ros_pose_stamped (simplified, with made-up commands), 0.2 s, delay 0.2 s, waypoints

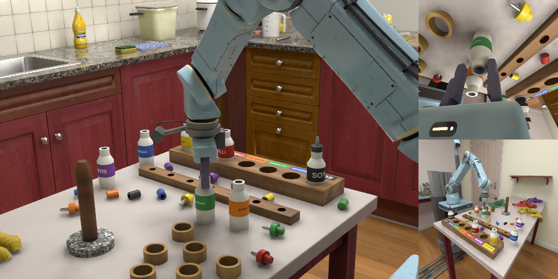R 584 -28 97, 1 0 -100, 70 -71 1, 35. Camera -103 737 506, 63 -71 -31, -76 -65 -3
pose: {position: {x: 0.5845, y: -0.0283, z: 0.0967}, orientation: {x: 0.926, y: 0.378, z: 0.003, w: 0.002}}
gripper: {position: 0.0350}

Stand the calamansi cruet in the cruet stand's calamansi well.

pose: {position: {x: 0.5847, y: -0.0275, z: 0.0968}, orientation: {x: 0.926, y: 0.378, z: 0.004, w: 0.002}}
gripper: {position: 0.0000}
